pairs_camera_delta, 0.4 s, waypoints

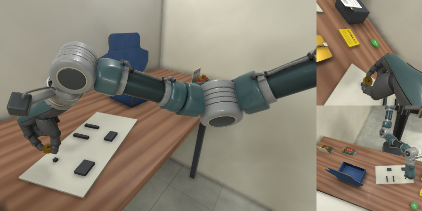R -259 97 396, -5 88 47, -98 -14 17, 10, tips 15 29 124, 16 63 125, 6 45 63, -10 42 57, -22 41 51. Base. Camera 345, 5 -89 -46

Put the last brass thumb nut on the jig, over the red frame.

position x=+106 y=-73 z=+82 rotation rx=+0.4 ry=-6.4 rz=-3.4 grip=-10 thumb thumb_x=+1 thumb_y=+12 thumb_z=-3 index index_x=+2 index_y=-11 index_z=-3 middle middle_x=+0 middle_y=+0 middle_z=+1 ring ring_x=+0 ring_y=+0 ring_z=+0 little little_x=+0 little_y=+0 little_z=+0 | base forward=+0 left=+0 turn_left=+0.0
